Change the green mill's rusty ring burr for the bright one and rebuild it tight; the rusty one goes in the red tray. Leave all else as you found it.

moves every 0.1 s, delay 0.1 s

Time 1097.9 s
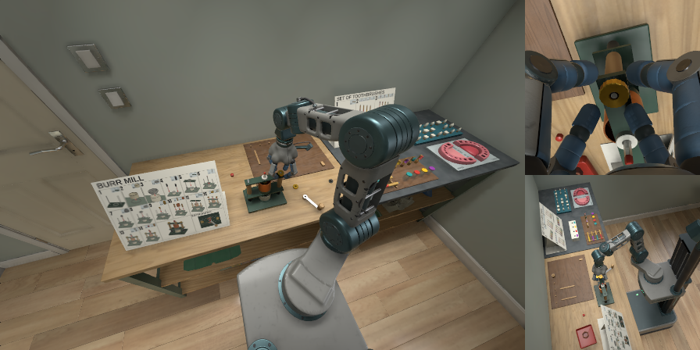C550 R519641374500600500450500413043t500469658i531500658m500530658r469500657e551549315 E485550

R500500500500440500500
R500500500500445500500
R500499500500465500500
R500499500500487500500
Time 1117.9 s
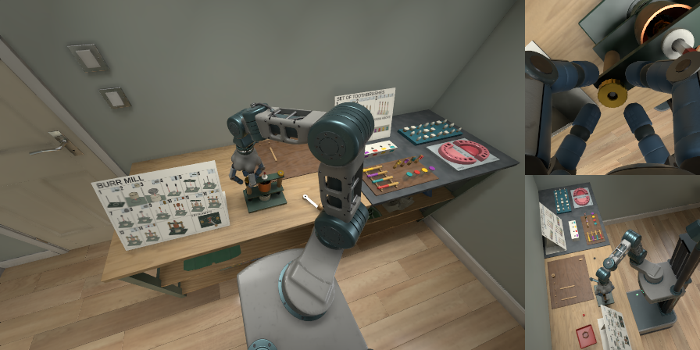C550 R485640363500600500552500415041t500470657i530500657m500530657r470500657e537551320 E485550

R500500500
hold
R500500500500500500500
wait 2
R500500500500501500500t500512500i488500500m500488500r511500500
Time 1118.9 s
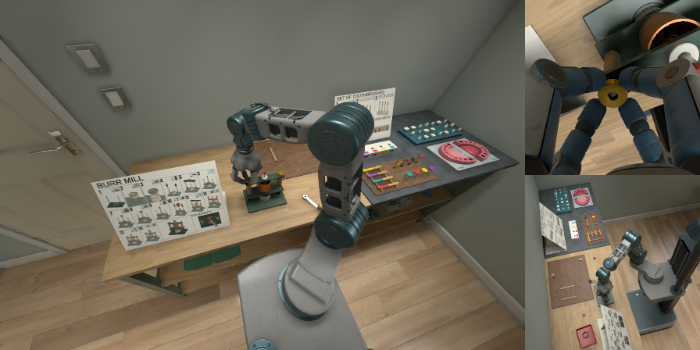C550 R485639363500600500553500415024t500479659i522500659m500522659r478500658e537551319 E485550

R500501500500547500500t500507495i488500493m500488493r510500494
R500500500500557500500i489500494m500489494r509500495
R500499500500560500500i488500494m500488494r510500495
R500499500500560500500t500508497i487500494m500487494r511500495e501502500
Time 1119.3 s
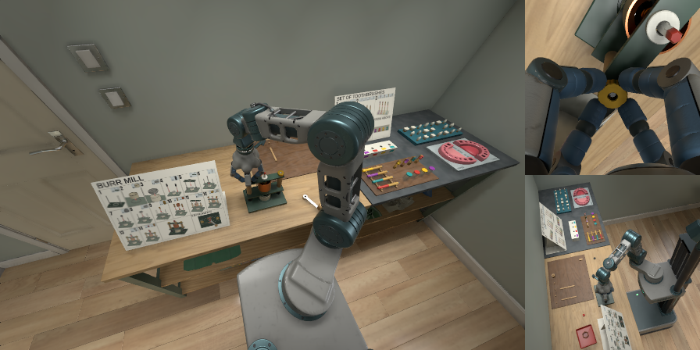C550 R485640363500600500489500401023t500479657i521500657m500521657r479500657e537551319 E485550

R500499500500560500500t500509496i486500493m500486493r512500494
R500499500500560500500
R500499500500560500500
R500499500500559500500
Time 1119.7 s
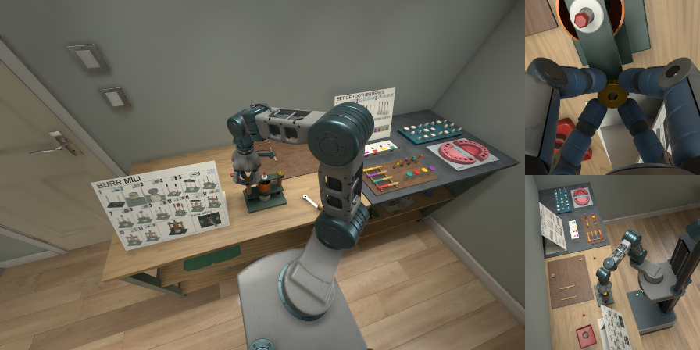C550 R485640363500600500416500445023t500479657i521500657m500521657r479500656e537551319 E485550

R500499500500559500500
R500499500499560500500
R500499500499560500500
R500499500500559500500
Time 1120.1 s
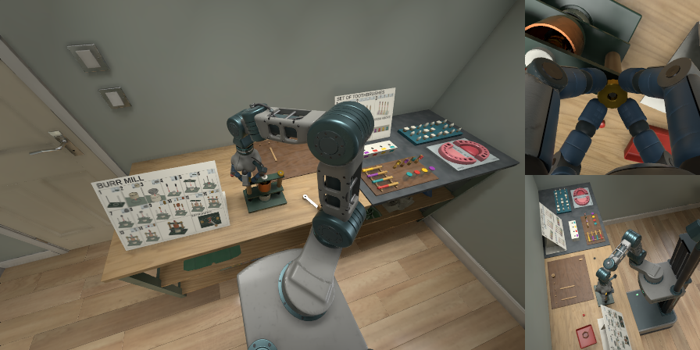C550 R485640363500600500404500529023t500479657i521500657m500521657r479500656e536551319 E485550

R500499500500559500500e503502499
R500499500500560500500
R500499500500560500500
R500499500500560500500
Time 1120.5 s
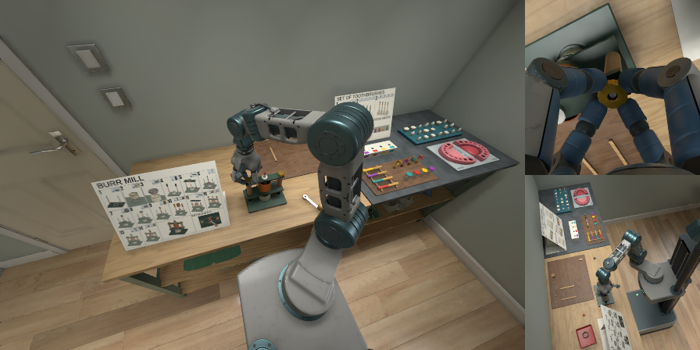C550 R485640363500600500450500587023t500479657i521500657m500521657r479500656e536551320 E485550

R500499500500559500500
R500499500500559500500
R500499500500560500500
R500499500501560500500
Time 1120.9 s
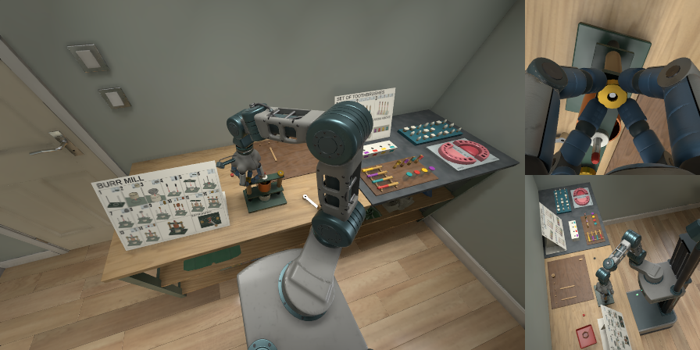C550 R485640363500600500544500590023t500479657i521500657m500521657r479500656e536551320 E485550

R500499500500560500500
R500499500500559500500
R500499500500559500500e503502499
R500499500500560500500
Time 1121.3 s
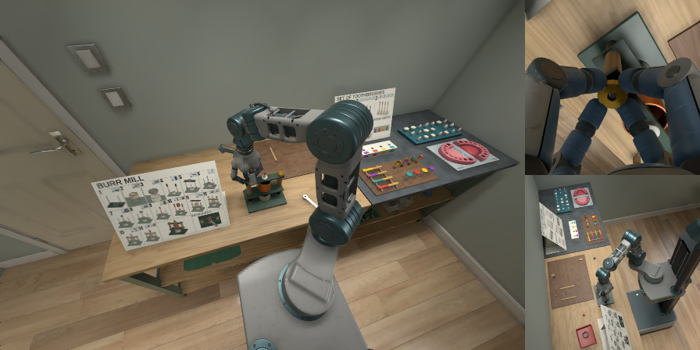C550 R485640363500600500597500524023t500479657i521500657m500521657r479500656e536551319 E485550

R500499500500556500500
R500499500500535500500
R500499500501513500500
hold
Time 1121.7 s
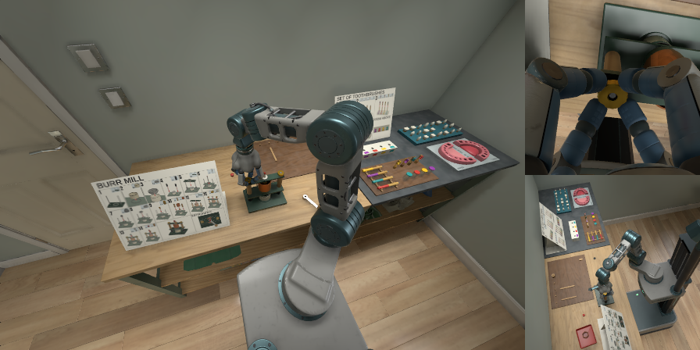C550 R485640363500600500592500461023t500479657i521500657m500521657r479500656e536551319 E485550

R500499500500500500500t500505498i491499496m501491496r507499497
Ri491499496m501491496r507499497
Ri491499496m501491496r507499497
Ri491499496m501490496r508499497
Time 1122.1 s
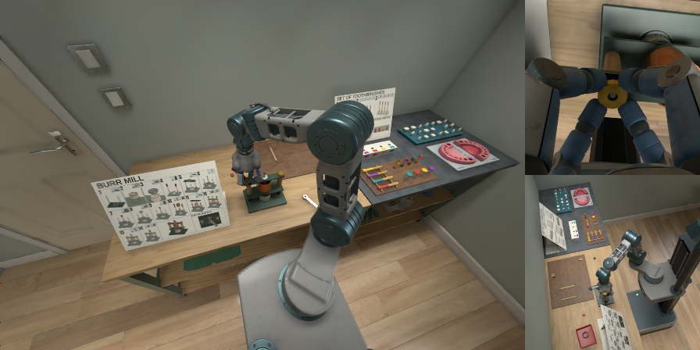C550 R485640363500600500592500460024t500479657i521500657m500521657r478500657e536551319 E485550

hold
Rt500503499i495500498m500495498r504500498
R500499500500499500500t500500499i501500500m500500499r500500499
R500499500500497500500t500498500i502500500m500502500r498500500
R500499500500496500500t500496500i504500500m500504500r496500500
R500499500500484500500t500492500i507500500m500507500r492500500
R500500500500462500500r494500500
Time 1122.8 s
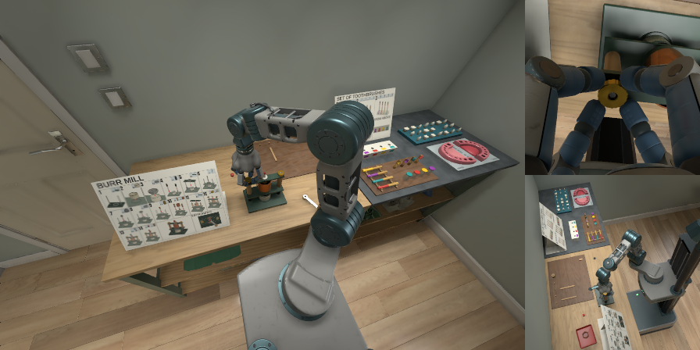C550 R485640363500600500594500466031t500475657i524500657m500525657r475500657e536551319 E485550

R500500500500446500500
R500500499500441500500i502500500
R501500499500441500500
R500500500500440500500i501500500
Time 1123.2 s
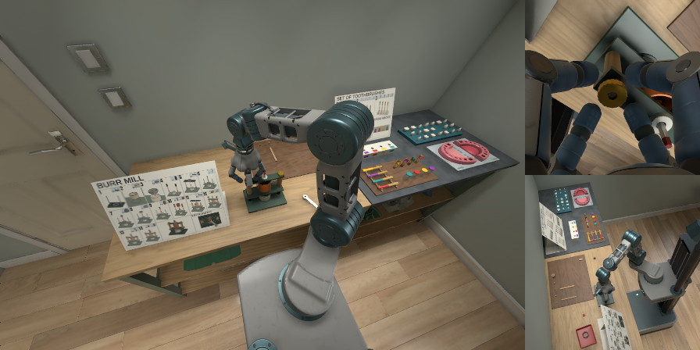C550 R485640363500600500591500541041t500470657i530500657m500530657r470500657e537550319 E485550

R500500500500440500500
R500500500500441500500
R500500500500441500500
R500500500500440500500
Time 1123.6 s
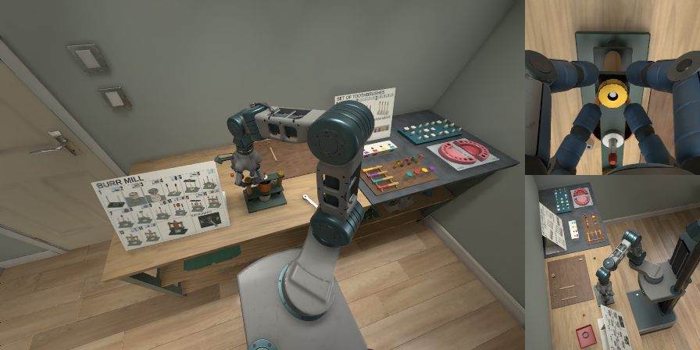C550 R485640363500600500528500596041t500470657i530500657m500530657r470500657e537550319 E485550

R500500500500440500500t500500501r499500501
R500500500500441500500
R500500500500441500500
R500500500500441500500
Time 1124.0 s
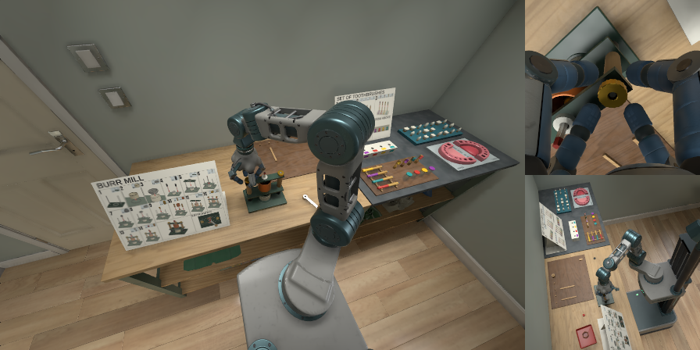C550 R485640363500600500444500583042t500469658i530500657m500530657r469500658e537550319 E485550

R500500500500440500500e501504501
R500500500500440500500
R501500500501441500500
R499500500501441500500
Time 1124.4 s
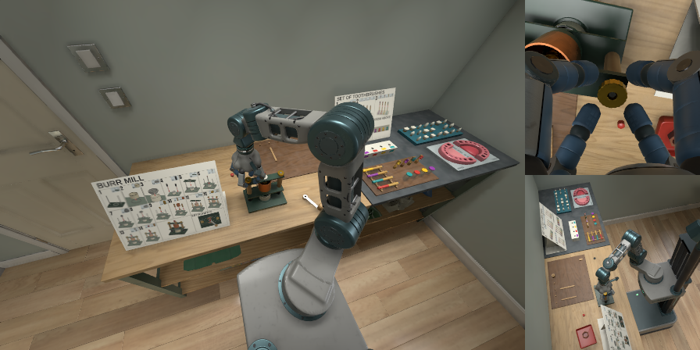C550 R485640363500600500401500510042t500470658i530500657m500530657r469500658e537551320 E485550

R499500500500440500500
R500500500500440500500
R500500500500441500500
R500500500501441500500
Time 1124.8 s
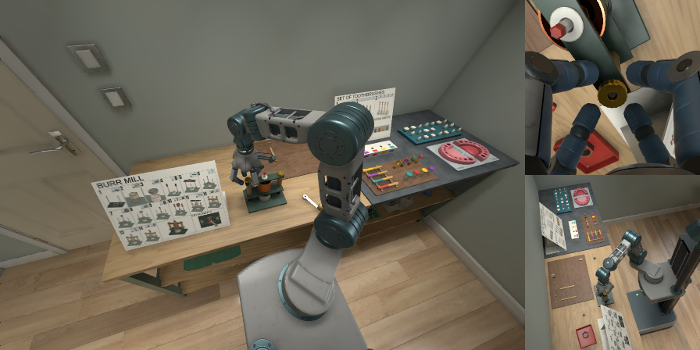C550 R485640363500600500428500430042t500470658i530500657m500530657r469500658e537551320 E485550

R500499500501441500500
R500500500500440500500
R500500500500440500500
R500500500500441500500
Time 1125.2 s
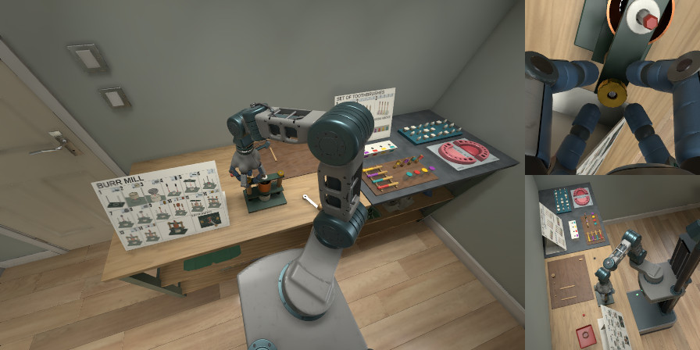C550 R485640363500600500507500400042t500470658i530500657m500530657r469500658e537551320 E485550

R501500500500454500500
R501500500500477500500
R500500500
hold
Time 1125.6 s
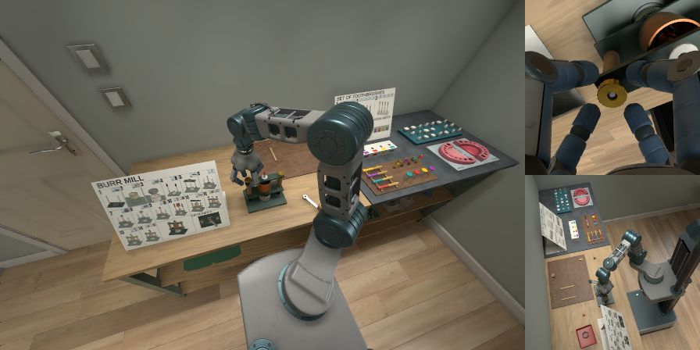C550 R485640363500600500557500418042t500470658i530500657m500530657r469500658e537551319 E485550

hold
Rt500513500i488500500m500489500r513500500
R500500500500502500500
R500500500500504500500t500509499i488500500m500489500r512500499
